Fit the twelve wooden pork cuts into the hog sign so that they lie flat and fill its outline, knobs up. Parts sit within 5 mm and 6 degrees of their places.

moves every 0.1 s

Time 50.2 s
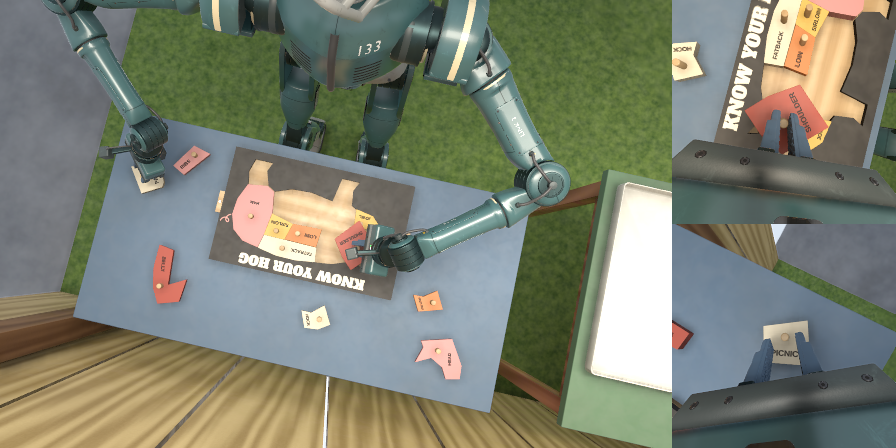C585 R376798309458588477453500588032e369722384 L509791263457590509521500598012e600732293

L487501500500518500500
L487502500500519500500
L487503500500519500500
L487503500500519500500
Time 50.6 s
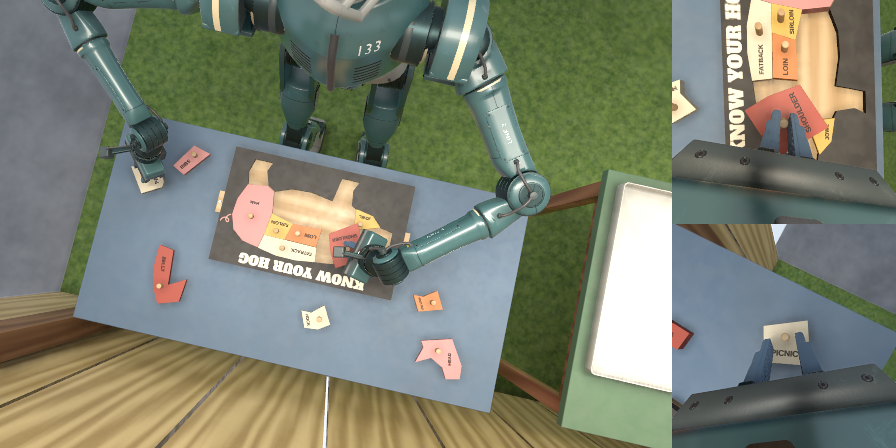C585 R377798309458588477453500588032e369722384 L504792263461590521548500588012e591734289

L487504500500519500500
L487506500500518500500
L488508501500517500500
L490509501500515500500
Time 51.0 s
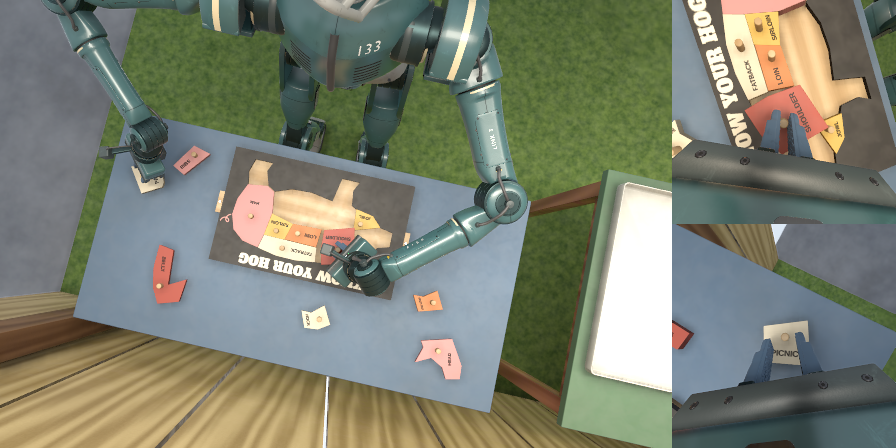C585 R377798309458588477453500588032e369722384 L498795263468590531569500572012e581736285

L493511501500511500500
L495513501500508500500
L497511500500505500500
L499508500
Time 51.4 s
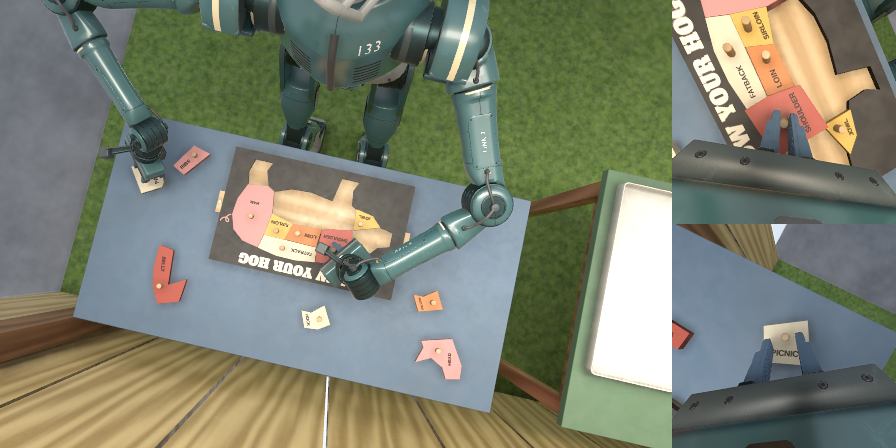C585 R377798309458588477453500588032e369722384 L496799263472590534577500564012e575738284

L500504500
hold
hold
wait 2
R498506499e500499495 L500501501500499500500
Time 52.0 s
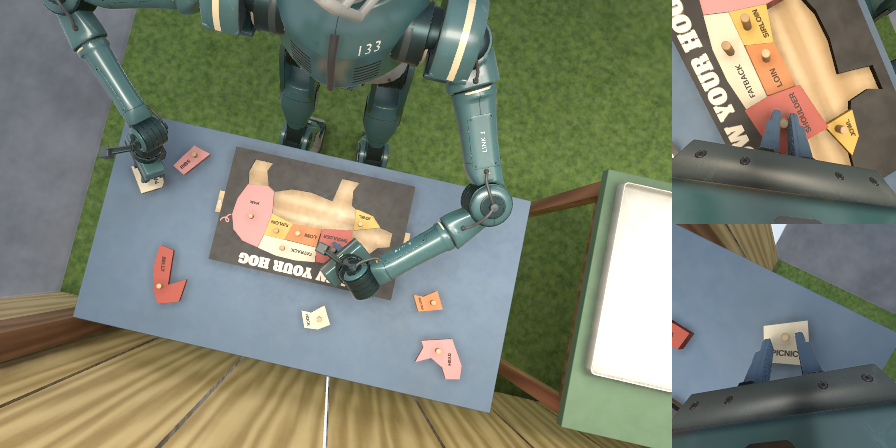C585 R376799309458588477453500588032e369722384 L496800263472590534577500564012e575739284

R495512497 L500503502
R493514496 L501505501500499500500
R494514498 L500506500
R496511499500500501500 L500506500
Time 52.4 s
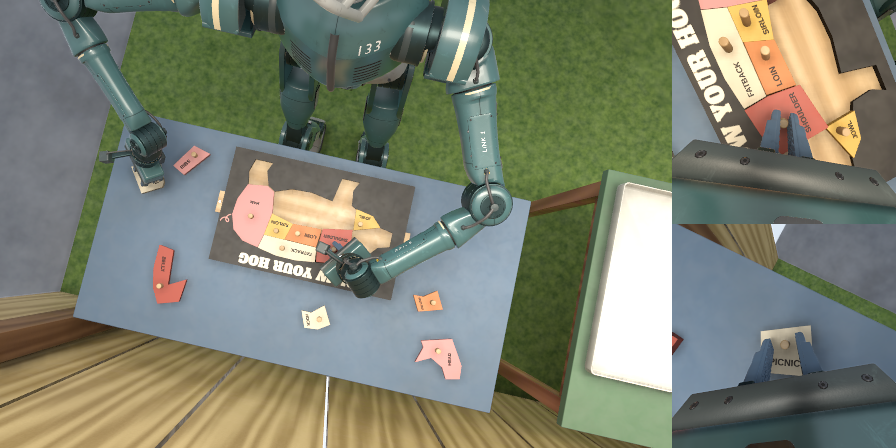C585 R374804307458588477453500588032e369723381 L496802263471590534576500565012e575739284

R497507499 L500505501
R499503499 L500503500
hold
hold
R500500500
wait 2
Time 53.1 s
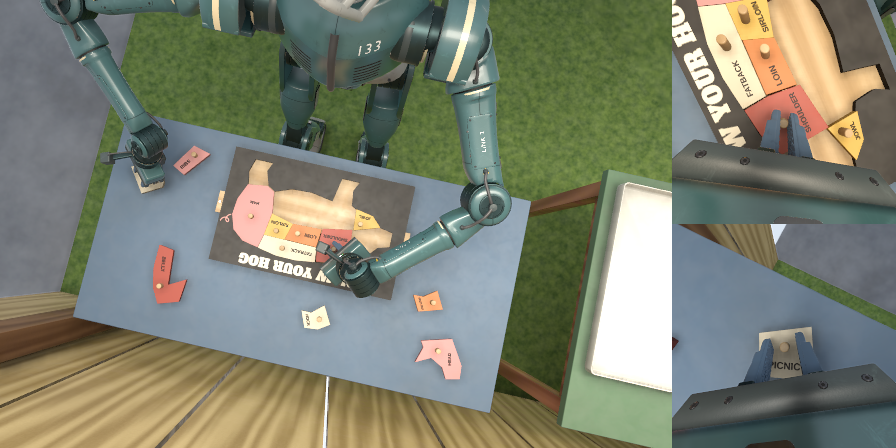C585 R373806307458588477453500588032e369723381 L496804263471590534576500565012e575740285

R500500500500501500474 L499502499500501500500
L498504498500502500500
hold
L499501499500500500514
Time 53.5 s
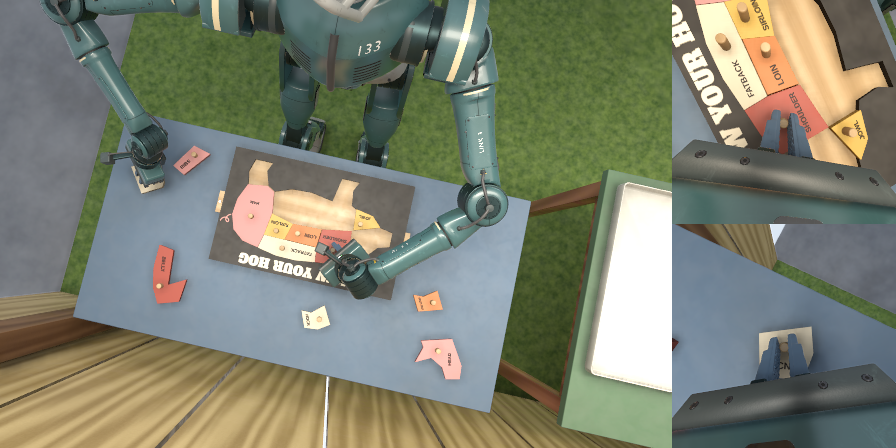C585 R373806307457588478453500588012e369723380 L496805263472590534577500564012e573740284

hold
L500500500
hold
R500498500 L501499500500500500506
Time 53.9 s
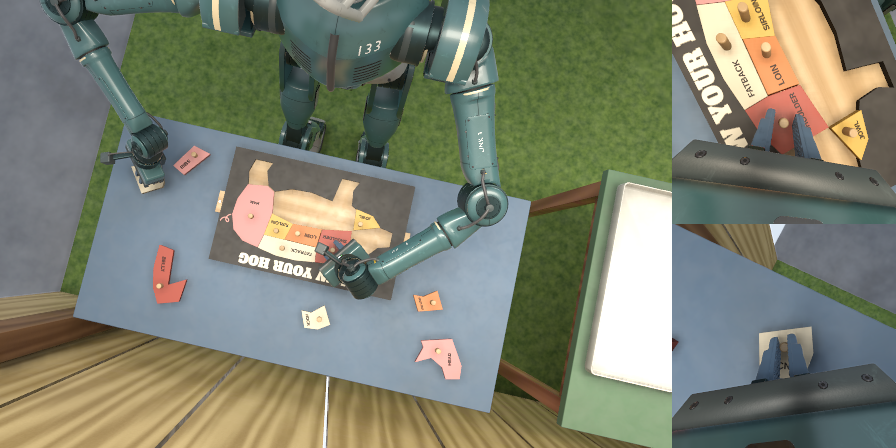C585 R373806307457588478453500588012e369723380 L496805263472590534577500564030e573740284

R501490500500499500500 L501491499
R504480499 L503481497500498500500
R512472497500497500500 L509474491500494500500
R522469494500494500500 L517472485500489501500
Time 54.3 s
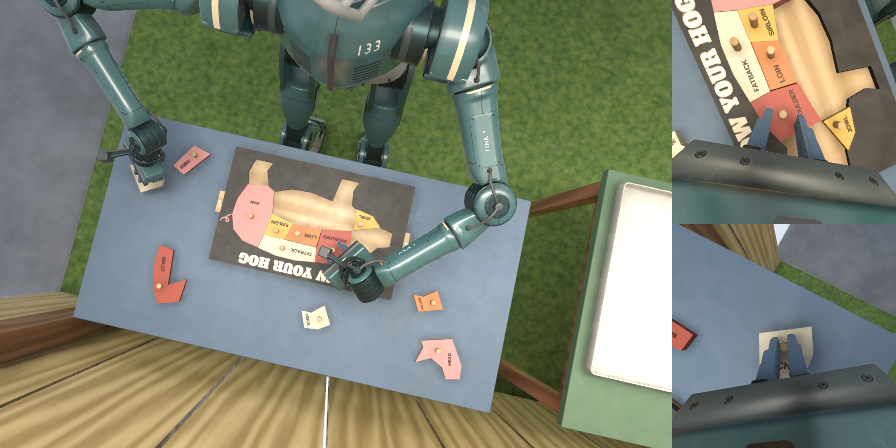C585 R377796306458588476450500587012e369722382 L499796260470590532573500569032e576737284

R537475491500491500500 L523478479501485501500
R549484488500488500500 L527487475501483501500
R554493486500486500500e502506470 L528494473501482501500
R556498486500486499500 L528498473501481501500
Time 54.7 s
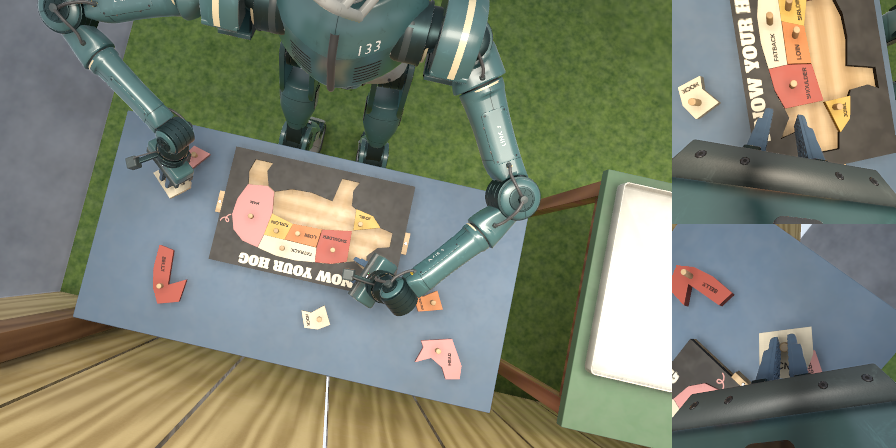C585 R398790301463588468435500576012e369723375 L510791249461589524552500585032e586734286

R556500486500486499500 L528500473501481501500e518496507
R556501487500486500500 L529500473501482502500e516495506
R556501487500485500500 L529500473500482502500
R556500487500485500500 L529501473500481501500
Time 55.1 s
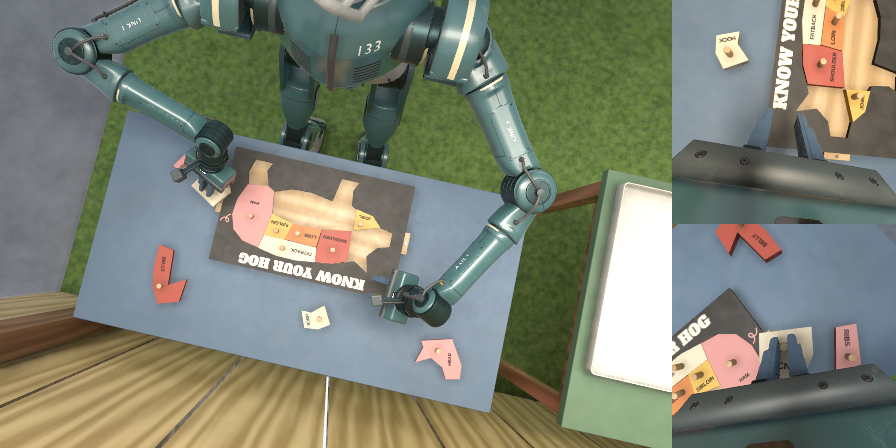C585 R423790296471588461420500560012e374728357 L523791238453587513526500597032e594732289

R556500487500486500500 L528500473500481501500
R556500487500486500500e526510455 L528500473500482501500
R556500486500486499500e529508457 L529500474500482502500
R556500487500486499500e532508460 L529500474500482502500
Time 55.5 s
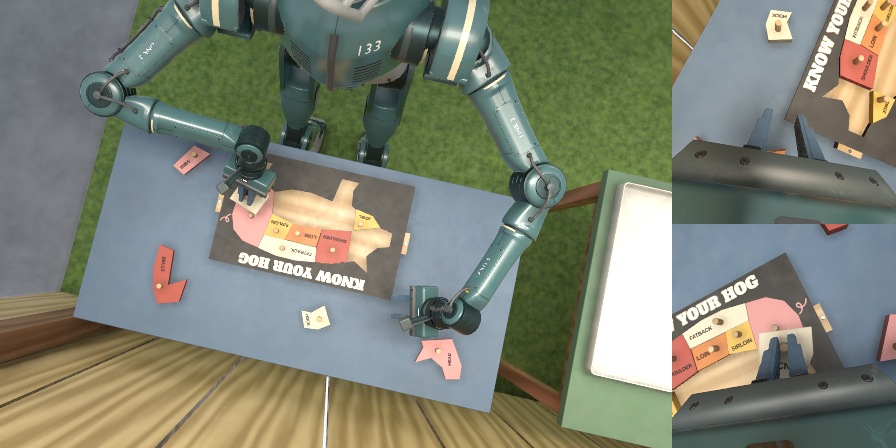C585 R448790290480588456409500542012e385733337 L536791226449586499498500600032e598732292

R556500487500486500500e534508462 L529500473500482501500
R556500487500485500500e537506465 L529500473500481501500
R556500487500485499500 L530500473499481501500
R556500487500486499500 L530500474499481501500
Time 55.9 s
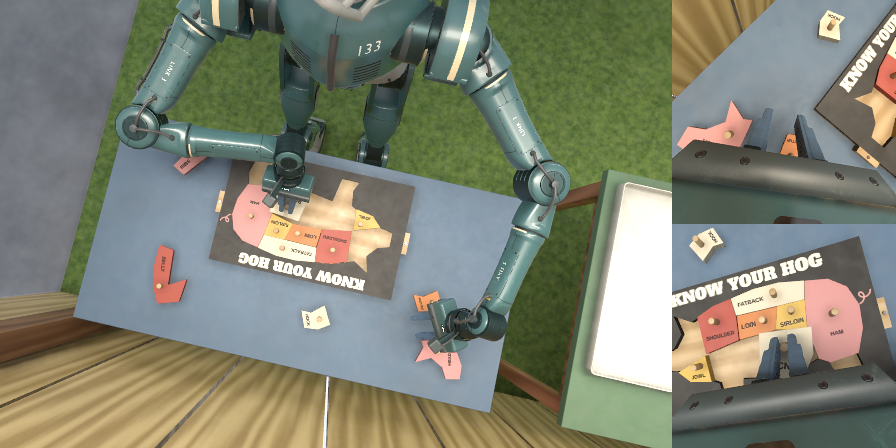C585 R472790285490588453402500521012e401736322 L548791214450585484470500595032e600732293

R556500488500486500500 L529501474499482501500
R555501488500486500500 L528503474499482501500
R550506489500487499500e537501483 L526506476499483501500
R542512491500489499500 L523509479499485501500
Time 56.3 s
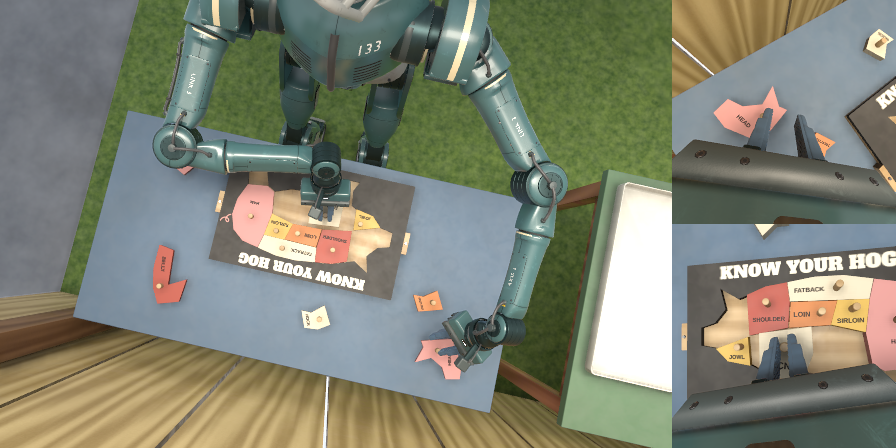C585 R495792280499588452400500501012e419738312 L560792203454584471446500584032e599732292

R528516493499493500500 L517512484500489501500
R515518496499496500500 L511515489500493500500
R506514499500498499500 L506512494499496500500
R502509500 L502508498
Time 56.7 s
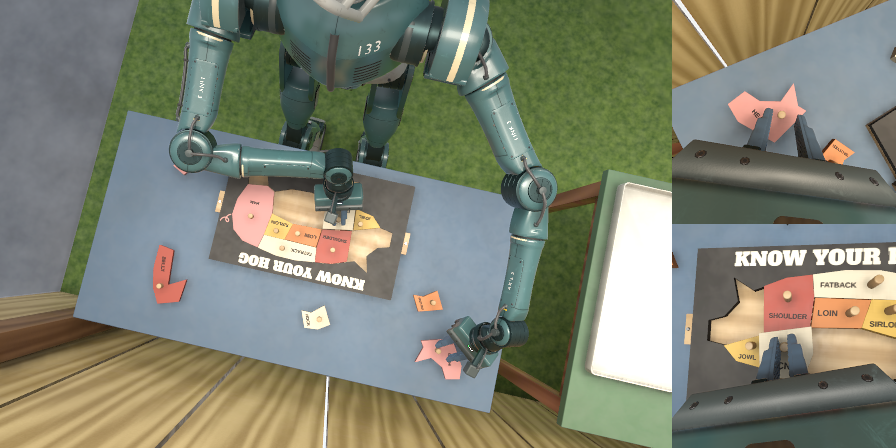C585 R502799279503588452400500495012e426741311 L565798199456583466438500579032e595735291

hold
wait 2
L500500500
hold
hold
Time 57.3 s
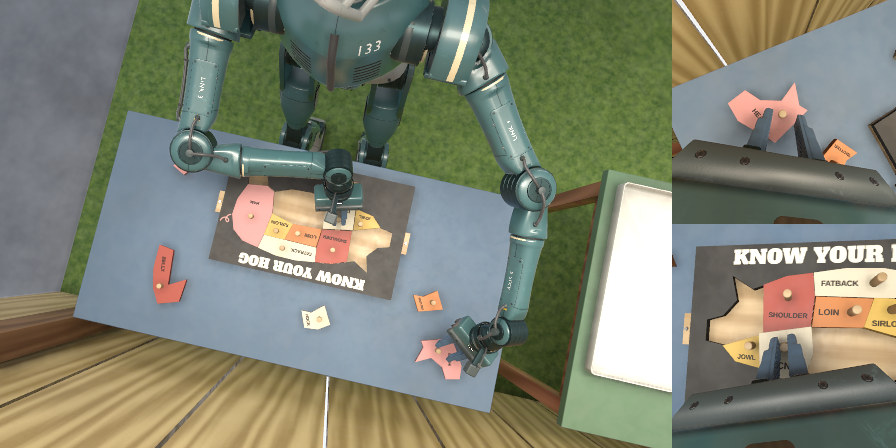C585 R502799279503588452400500496012e426742311 L565798199457583466438500579032e595736291

R499502500 L498506498
R499503501 L496512497
R499505501 L494515496
R500506500 L495515496
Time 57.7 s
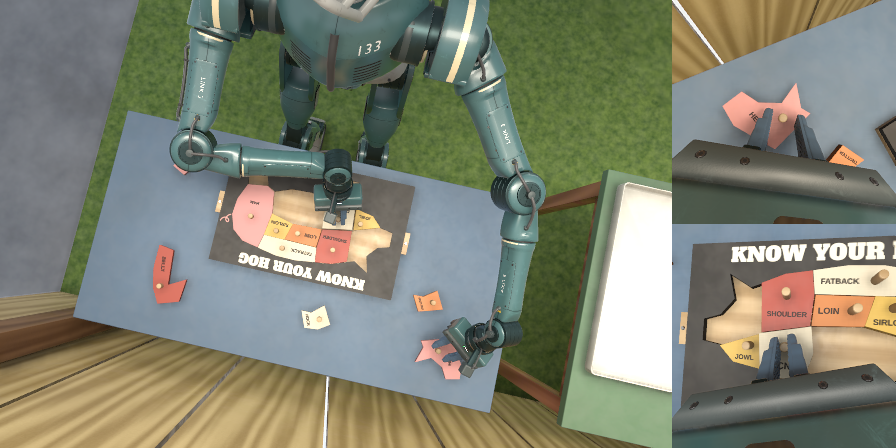C585 R501801279502588452400500496012e426742312 L563803197456583466439500579032e590738289

R500506500 L496512497
R500505500 L498508498
hold
R500501500 L500501500
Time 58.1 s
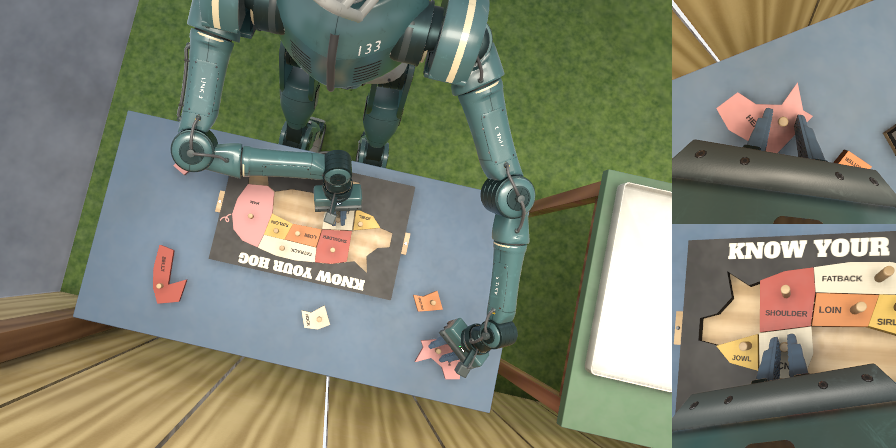C585 R501803279503588452400500496012e426743312 L562806197456583466439500579032e586739288

hold
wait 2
R502502499 L500500500500500500475
R503504499500501500500
R502503499
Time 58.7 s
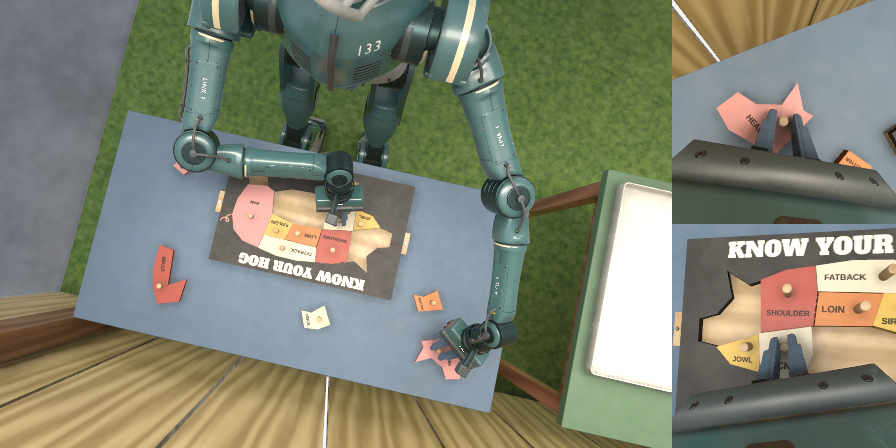C585 R502804278502588452400500496012e427744312 L562806197456583466439500579016e586739288

R500501500500500500514
R500500500
hold
hold
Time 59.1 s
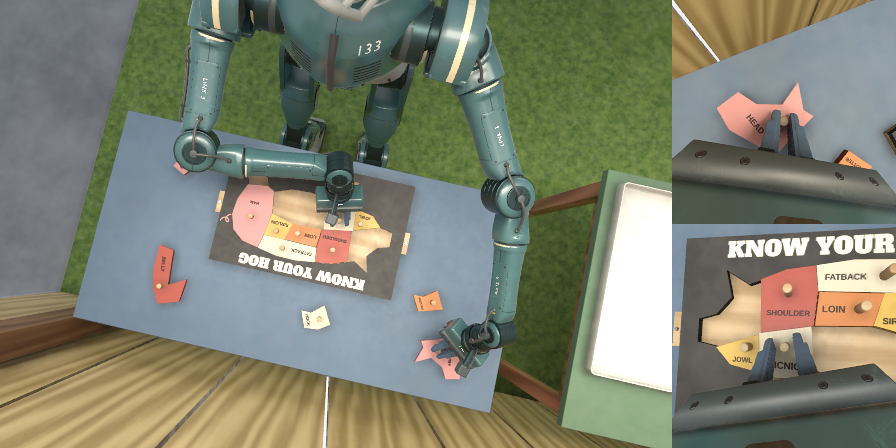C585 R502804278502588452400500496026e427744312 L562806197456583466439500579011e586739288

R500499500500500500506 L500498500
R499491500 L499490500500499500500
R496481502500502500500 L499481501500498500500
R488475506500505500500 L495473507500496500500
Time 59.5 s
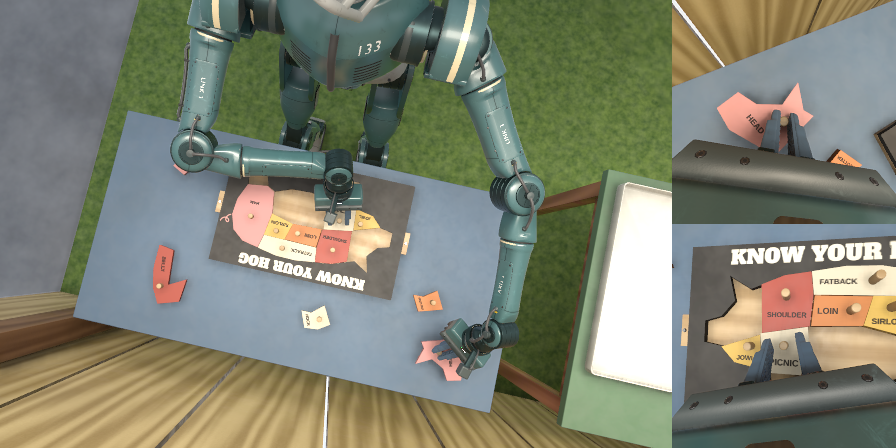C585 R501798279501588452400501498032e426742312 L562801197457583465437500577011e590737289

R480473509500508500500 L491470513500492500500
R471479514501512500500 L485474520500488500500
R462487518501516500500 L480482526500485500500
R457494520501518500500e472499512 L476490530500482500500
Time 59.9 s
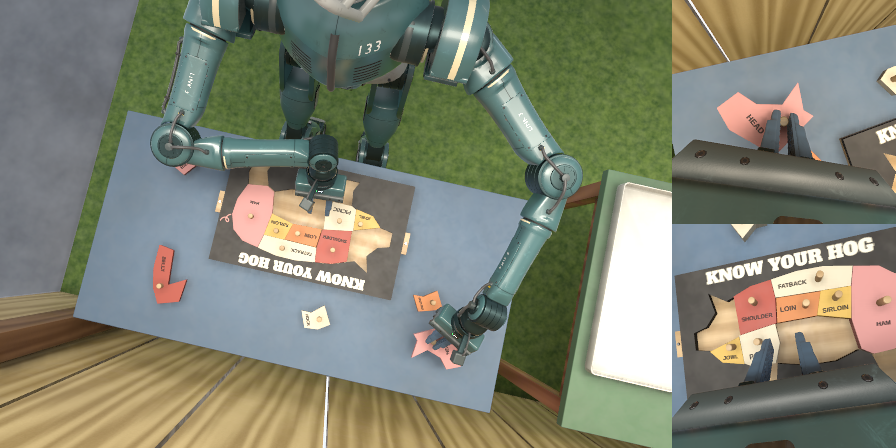C585 R486790286492588453402501518032e417740314 L555791207466583457423502563011e605730296

R456498521501519500500e473501514 L475496532501482501500
R456500521501519501500e473498514 L476499531501482501500
R456501521501519501500e474489512 L477500530500481501500
R456501521500518500500e472485514 L477500530500481501500
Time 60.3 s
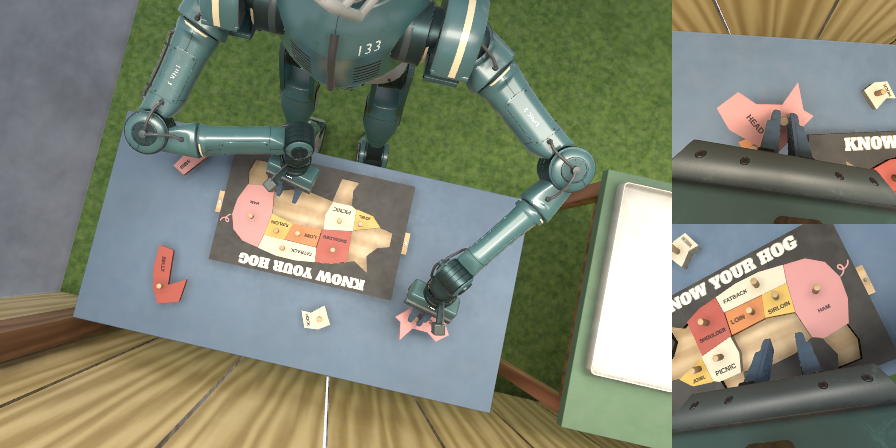C585 R467790295480589458411501545032e405738320 L545791221478583449408501540011e610727299

R457500521500518500500e471485516 L478501531501482500500
R457500521501518500500e472489520 L477500530500482500500
R457500521501519500500e471495525 L477500530500481500500
R456501521501519500500e471496529 L478500530500481501500
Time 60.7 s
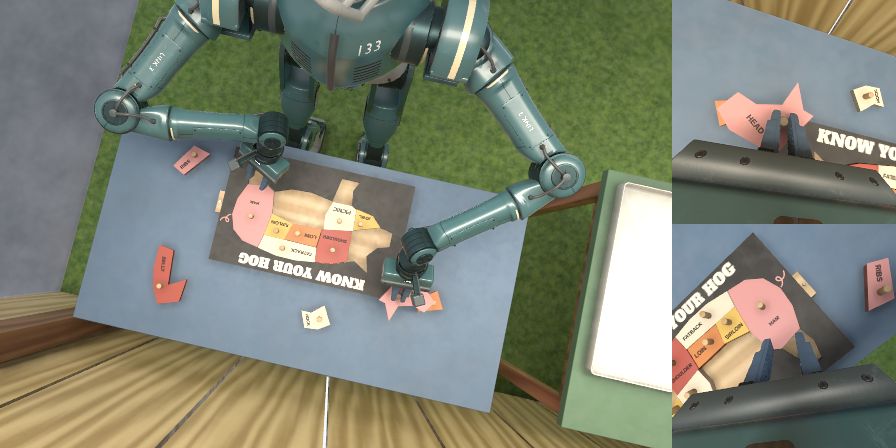C585 R448790304470589466427501568032e392733329 L535790234493583445401500514011e606729297

R456501521501518500500 L478500530500481501500
R457500521501518500500 L478500530500481500500
R457500522501518500500 L478501531501481500500
R457501522501518500500 L478502531501482500500
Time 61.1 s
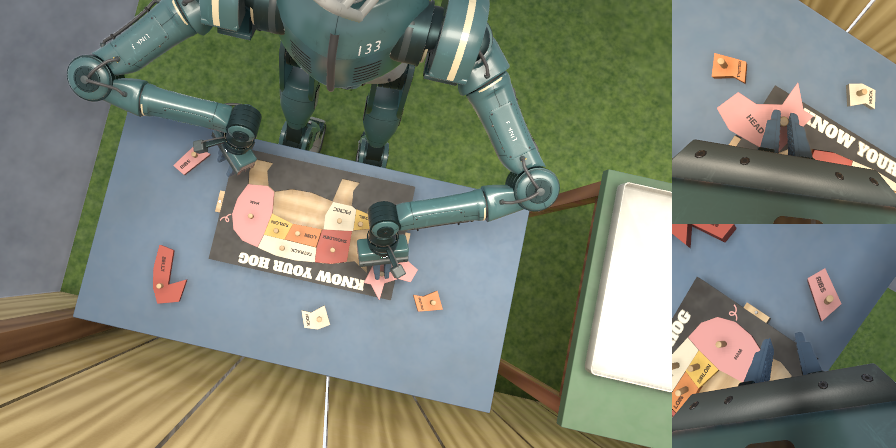C585 R429791313462590477448500585032e380731345 L525791247508583445401500485011e596734291

R457501521500518500500 L478503531500482500500
R460504520500517500500 L480507529500483500500
R465509518501515500500 L482512526500485500500e467511491
R474513513500511500500 L487516519500489500500e473503492
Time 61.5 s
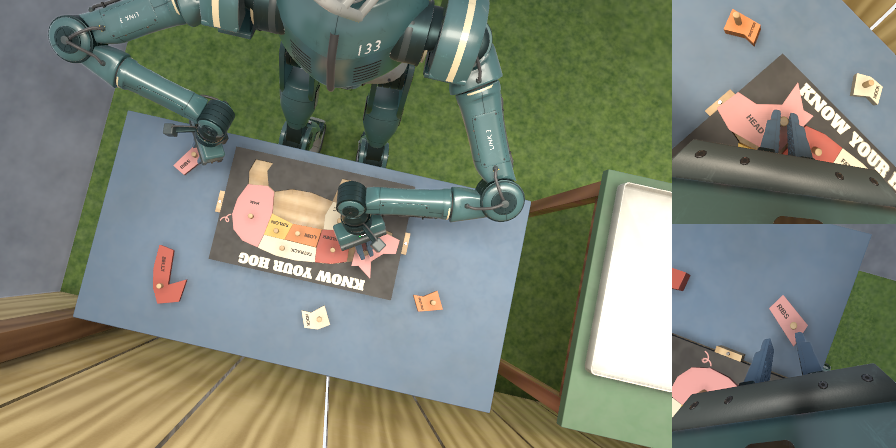C585 R413793321458590487470500595032e372728363 L517794259520583448407499463011e582741287

R483515509500507500500 L491517512501492500500e481499494
R491512505 L496514506501496500500e489497496
R497508501500501500500 L499510502e495495497
R500505500 L500505500
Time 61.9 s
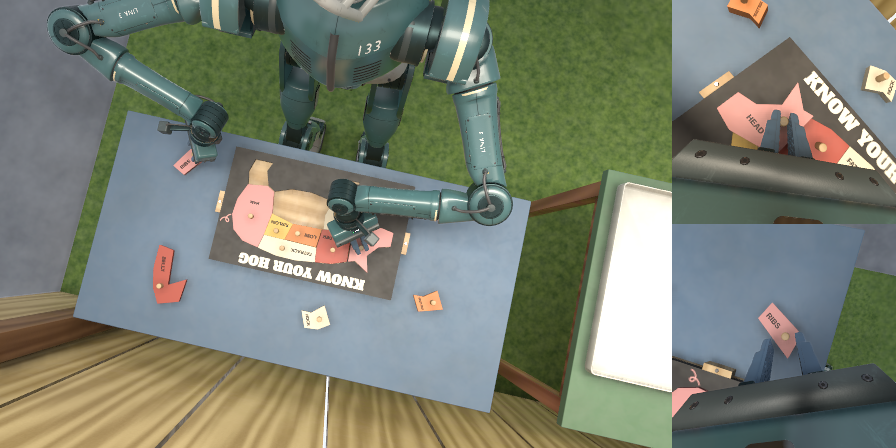C585 R409798323458590488474500597032e371728368 L515800262523583450409500458011e576739285

hold
R500500500
hold
hold
R497506499 L500502499
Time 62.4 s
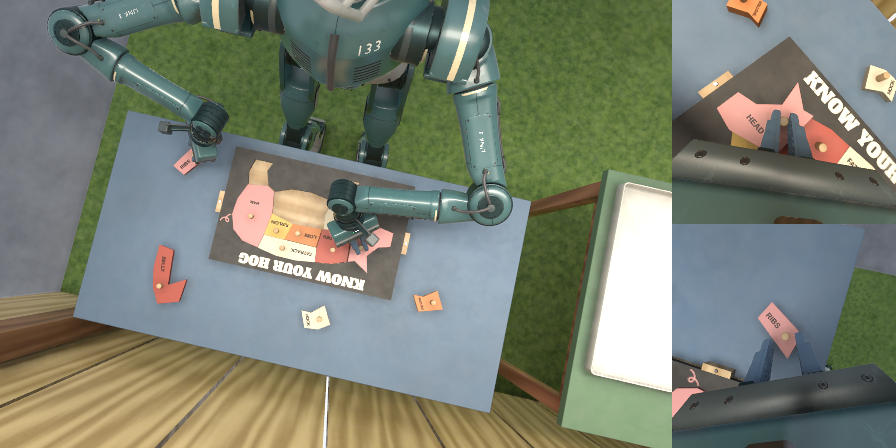C585 R409798323458590488474500597032e371728368 L515800261523583450409500458011e576739285

R494512499 L501503498500499500500
R494515500 L500505498
R494514500 L500505499
R496511499500500501500
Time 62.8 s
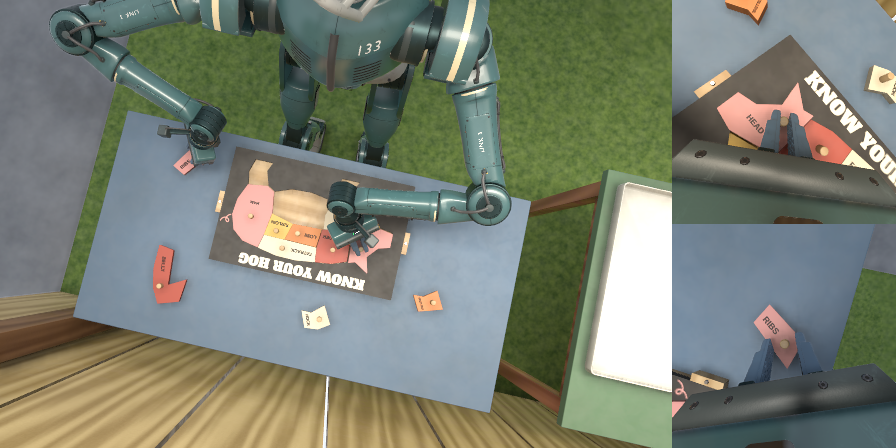C585 R407804322458590488474500597032e371729369 L515802261524583450410500457011e576740285

R497507499 L500501501
L500501502
R499501500 L499500504500501500500
L499500503
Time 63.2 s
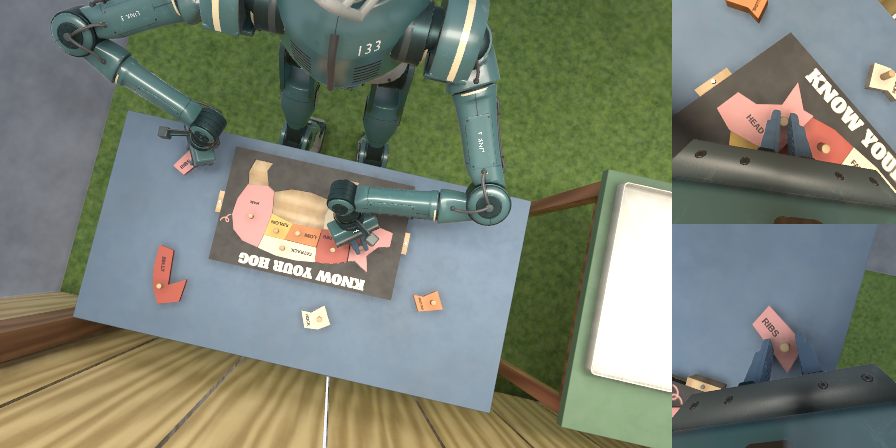C585 R406806322457590489474500597032e371730368 L515802262523583450409500458011e576740285

hold
L500502499
L500504500
L500503500
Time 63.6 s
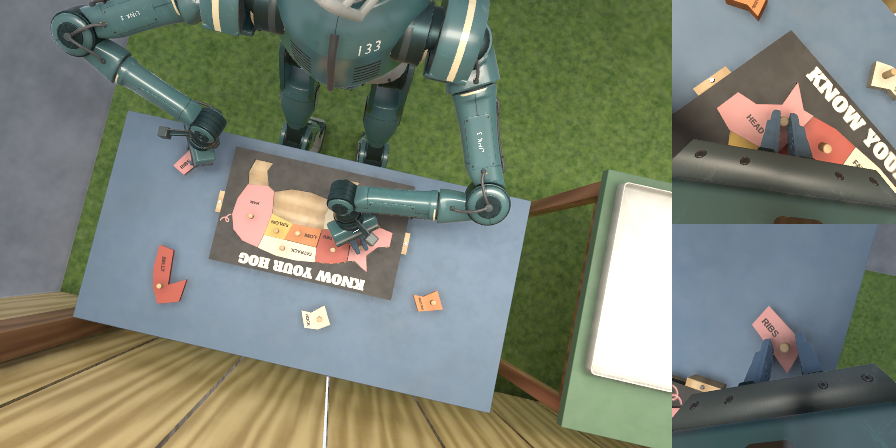C585 R406806322457590489474500597032e371730368 L515803262523583450409500458012e576741285

hold
hold
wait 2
R500500500500500500475 L500502500
L500504500
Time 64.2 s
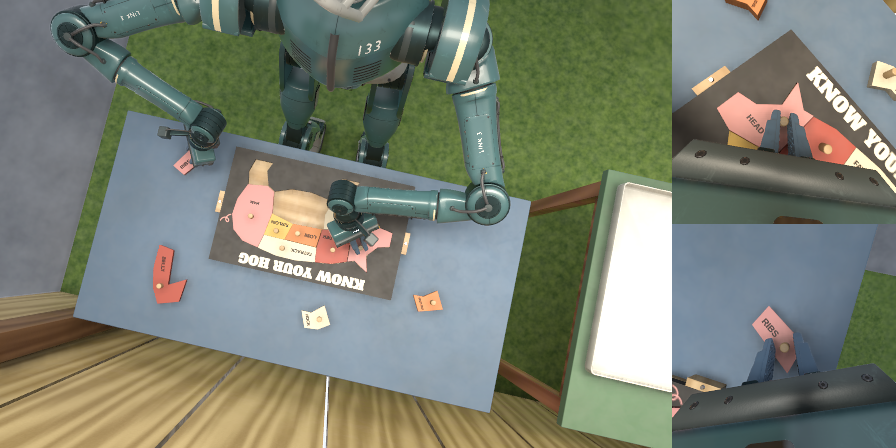C585 R406806322457590489474500597022e371730368 L515804262523583450409500458012e576741285

hold
L500501500500500500514
hold
hold
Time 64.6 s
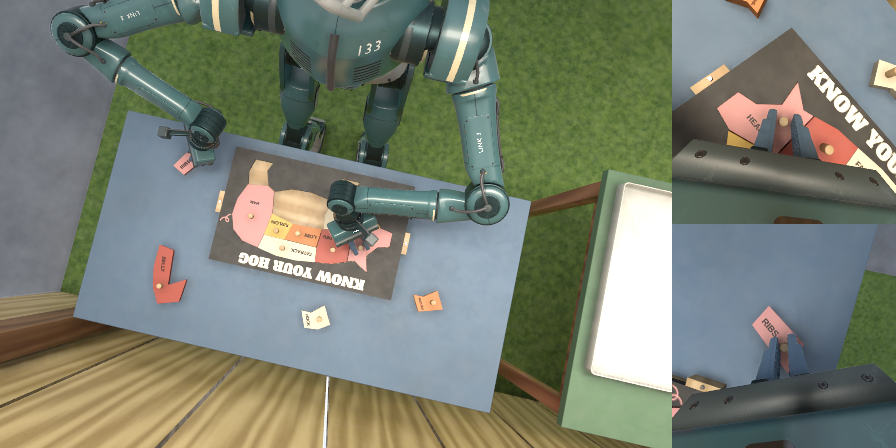C585 R406806322457590489474500597012e371730368 L515804262523583450409500458025e576741285

hold
R501498500 L500499500500500500506
R501490499e499493498 L501495500
R502481496500498499500 L502489499500499500500
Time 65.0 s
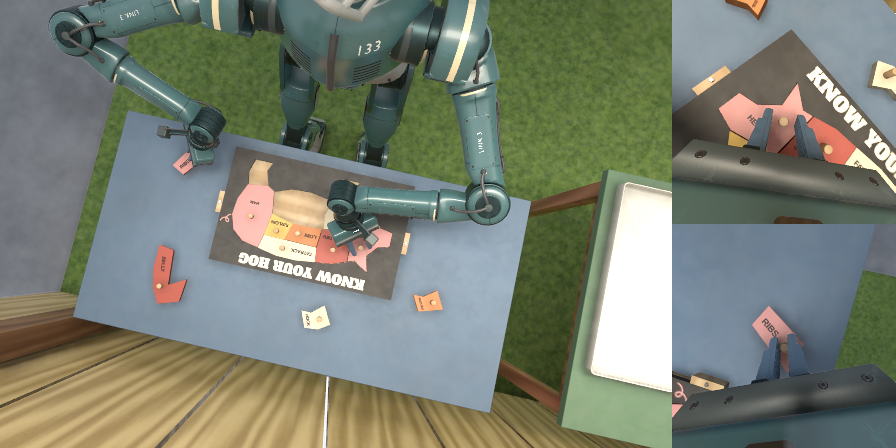C585 R406803322457590488474500597012e371729368 L515803262523583450409500458032e576741285

R506474488500493499500 L504482497
R511472480500488500500 L506478495500498500500
R515477473500485501500 L512479490500495500500
R517485470500482500500 L518482486501493500500
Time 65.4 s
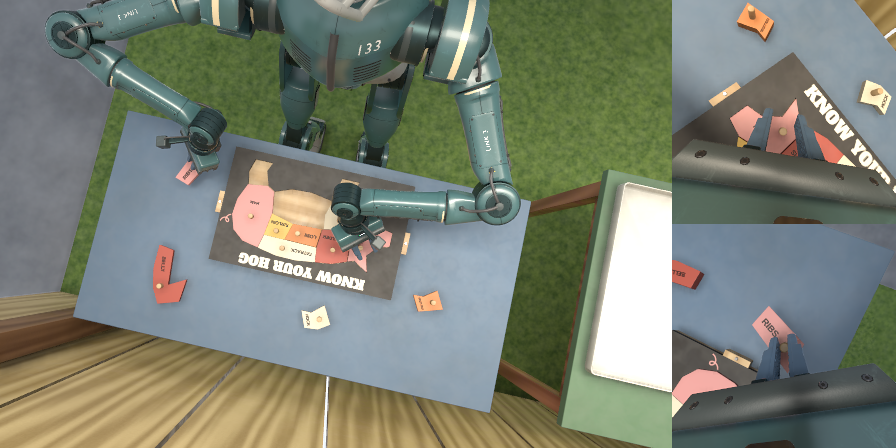C585 R411793313460590481456500590012e371726364 L519794259526583451412500453032e579737285

R517491470500481500500 L523487484501492500500
R518494472499481500500 L524491482501492500500
R519498474499481500500 L525496481501492501500
R519499475500481500500 L526499481500491501500
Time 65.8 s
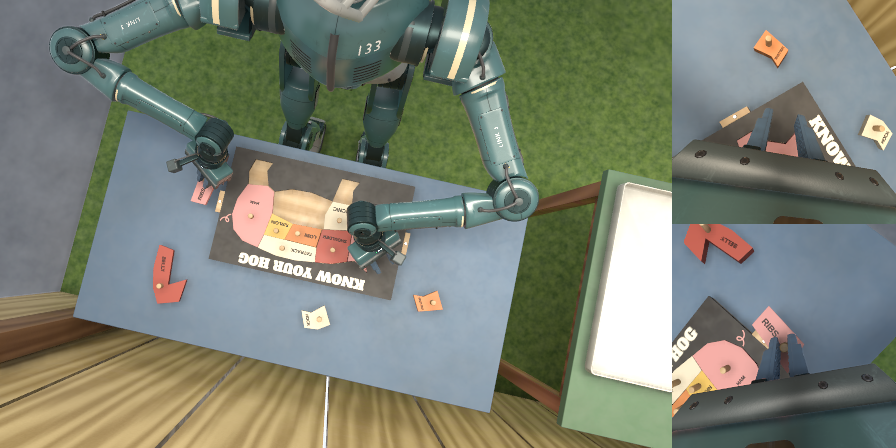C585 R419790301468590470432500573012e374726356 L530791251531584456418500442032e586734286

R520500476500481499500e506497484 L526500482500491500500e514494504
R520500478500481499500 L525500482500491500500e511493503
R520500480500481500500 L525500481500491500500
R520500481500481500500 L525500481501492501500
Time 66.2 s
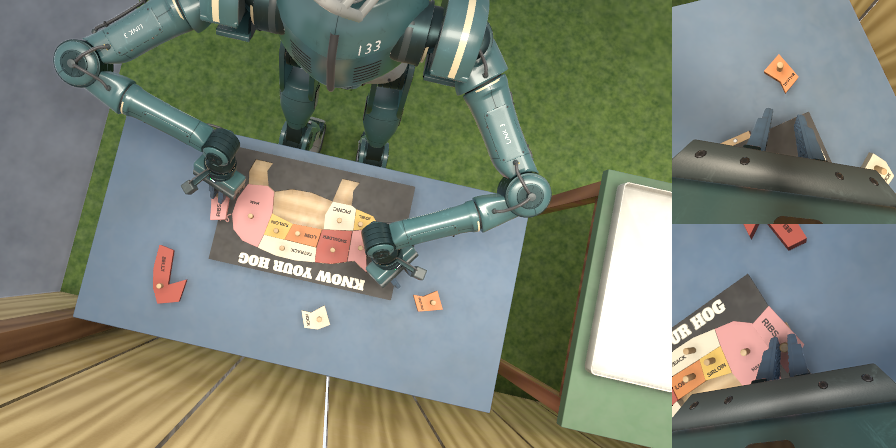C585 R428790291478590462414500551012e376725349 L541791242536585461427500432032e591732288

R521500482499481500500 L525500481501492501500
R521500484499481500500 L525501481500491500500
R522500486500481499500 L525504482500491500500
R522499487500481499500 L524506483500492501500
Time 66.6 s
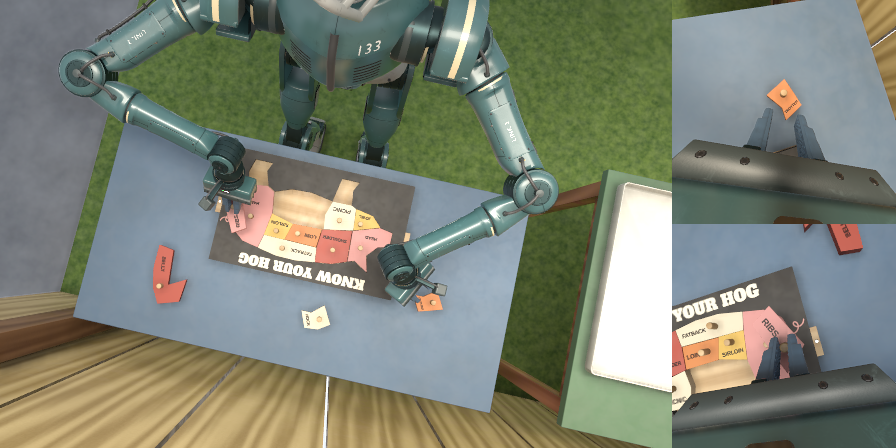C585 R438790285490590457403500524012e379726344 L552792234540585467437500423032e594731289

R522499488499481500500 L522509485500493501500
R523500489500482500500e506496488 L518511487500494500500
R523500491500482500500e506494488 L511512491500496500500
R523500493500481500500 L506511496500498500500
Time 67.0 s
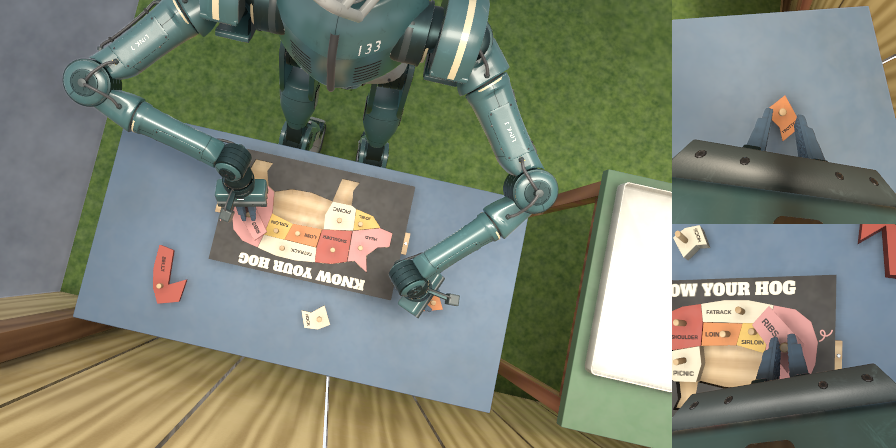C585 R447790281500590455400500499012e382724339 L559796230542586470443500418032e595732290

R524500494500481499500 L503508499
R525500495500481499500 L500505499
R524500497500481500500
R524500499500481500500 L500501500
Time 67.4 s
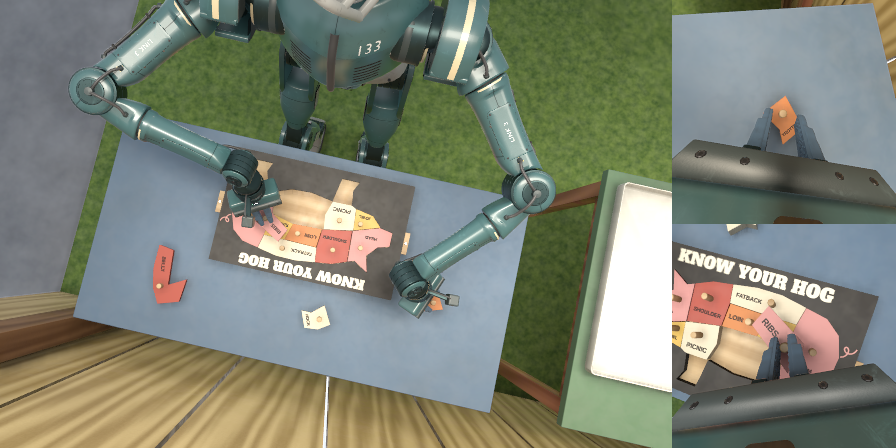C585 R458790279515590458406500467012e385724335 L559798229542586470443500418032e594733290

R525500500500481500500
R525501501499481500500
R525503503499481500500e509498489
R525505504500482500500e510498488
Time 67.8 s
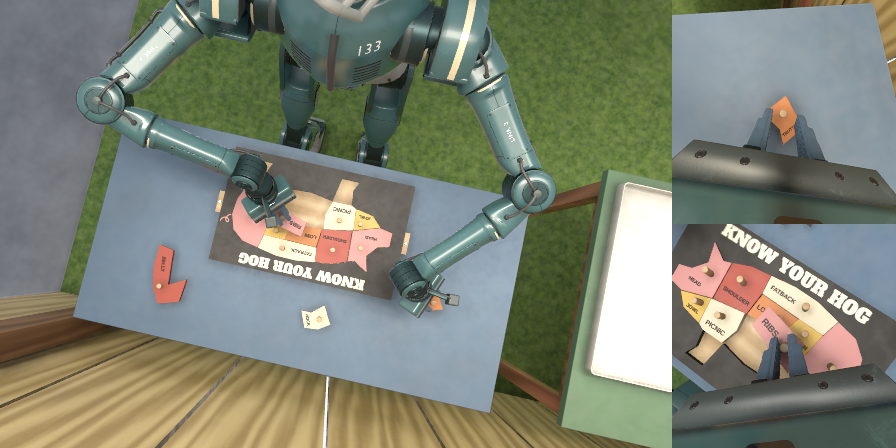C585 R468791279525589462417499444012e388723330 L559799229542586470443500418032e594734290

R524507504500483500500e511500488
R521510505500485499500
R516513505500488499500
R511515504500492500500
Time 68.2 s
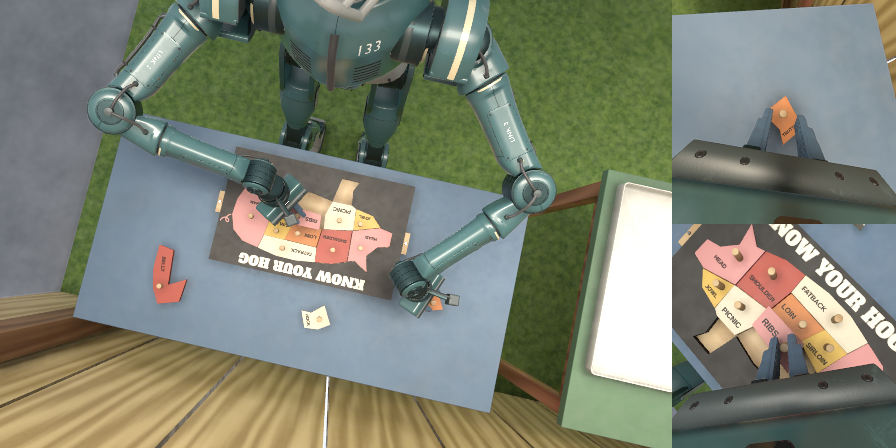C585 R478796281533589470433500426012e393725326 L559798229542586470443500418032e594734290

R506513503500496500500
R502508501
R500504500
R500501500
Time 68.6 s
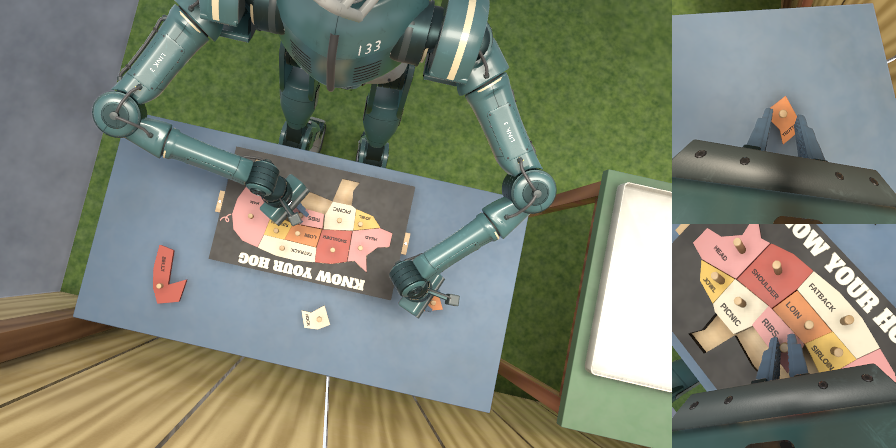C585 R479799282534589470435500424012e394727325 L559798229542586470443500418032e594734290

hold
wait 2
R500500501 L502506499
R500502502 L505512497
R500504501 L506515496
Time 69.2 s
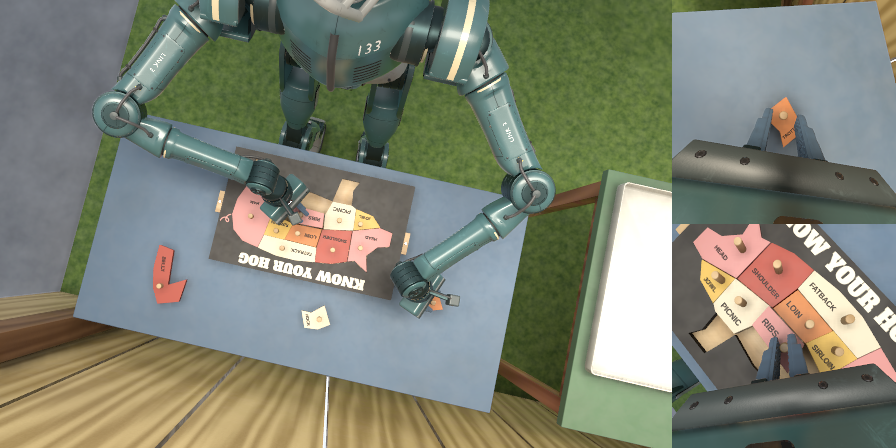C585 R479800282534589470434500424012e394728326 L560801229542586470443500418032e594734290

R500505500 L505515496
R500506500 L503511497
R499506501 L502507499
L501504500
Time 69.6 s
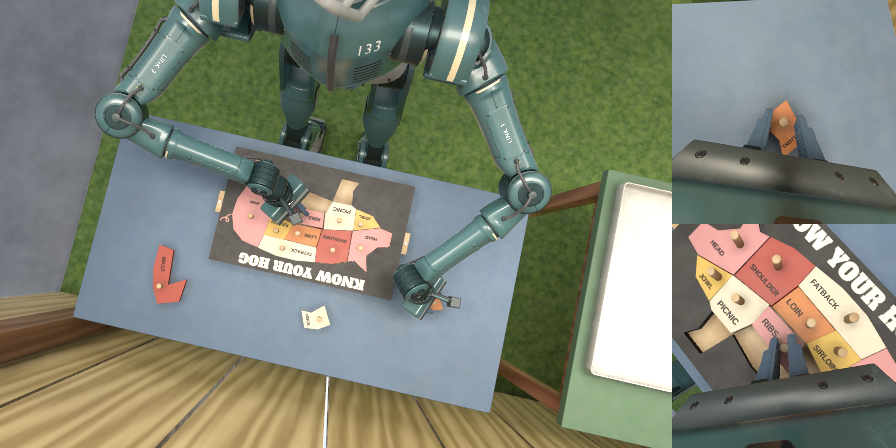C585 R479802283534589470435500424012e394729326 L562806227542586470443500418032e593736290

R500501500
hold
hold
hold
